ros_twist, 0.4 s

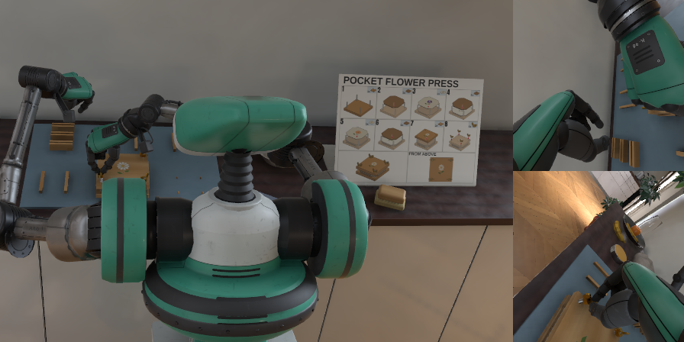R 525 254 81, 17 8 -98, -7 100 7, 0, tips 15 40 124, 16 54 125, 7 45 64, -10 42 57, -21 41 51. L 622 316 184, 42 13 -90, -54 83 -14, 5, tips 15 -33 124, 15 -61 126, 6 -43 74, -10 -40 66, -21 -39 60. Base. Camera -918 218 1184, 78 -19 -60, -15 -98 12

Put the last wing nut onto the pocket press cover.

right_twist: {linear: {x: -0.001, y: 0.001, z: -0.011}, angular: {x: 0.00, y: 0.00, z: 0.00}}
right_gripper: {position: 0.000}
right_thumb: {thumb_x: 0.000, thumb_y: 0.000, thumb_z: 0.000}
right_index: {index_x: 0.000, index_y: 0.000, index_z: 0.000}
right_middle: {middle_x: 0.000, middle_y: 0.000, middle_z: 0.000}
right_ring: {ring_x: 0.000, ring_y: 0.000, ring_z: 0.000}
right_little: {little_x: 0.000, little_y: 0.000, little_z: 0.000}
left_twist: {linear: {x: 0.000, y: 0.000, z: 0.000}, angular: {x: 0.00, y: 0.00, z: 0.00}}
left_gripper: {position: 0.004}
left_thumb: {thumb_x: 0.000, thumb_y: 0.000, thumb_z: 0.000}
left_index: {index_x: 0.000, index_y: 0.000, index_z: 0.000}
left_middle: {middle_x: 0.000, middle_y: 0.000, middle_z: 0.000}
left_ring: {ring_x: 0.000, ring_y: 0.000, ring_z: 0.000}
left_little: {little_x: 0.000, little_y: 0.000, little_z: 0.000}
cmd_vel: {linear: {x: 0.000, y: 0.000}, angular: {z: 0.000}}
